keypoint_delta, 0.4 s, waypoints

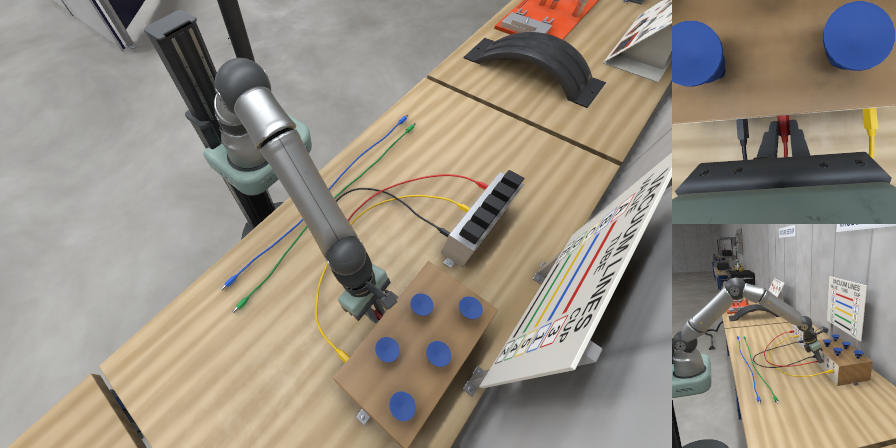R 51 759 201, 29 92 -26, -67 0 -74, 16. Base. Camera 822, -5 86 51, 100 6 0

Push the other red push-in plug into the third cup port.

R500500500512500513488500487
